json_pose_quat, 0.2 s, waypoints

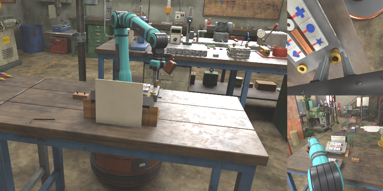R 342 303 82, 0 0 -100, -100 6 0, 27. Base. Camera 1677 691 524, -88 -30 -36, -34 94 5
{"arm": {"position": [0.342, 0.303, 0.082], "rotation": [0.001, -0.684, 0.729, 0.000], "gripper": 0.027}, "base": [0.000, 0.000, 0.000]}

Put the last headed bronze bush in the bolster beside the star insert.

{"arm": {"position": [0.342, 0.303, 0.073], "gripper": 0.000}}
